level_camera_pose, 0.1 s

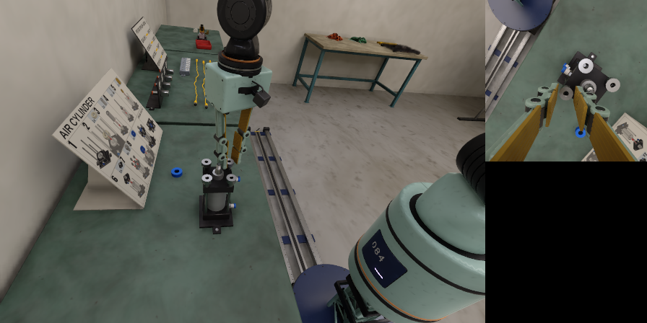R 14 395 483, 0 100 1, -82 1 -57, 32. Camera 1433, 8 64 76, 99 -12 0
R503599371500600501418501443032

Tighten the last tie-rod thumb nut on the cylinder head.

R504599371500600501442501418032
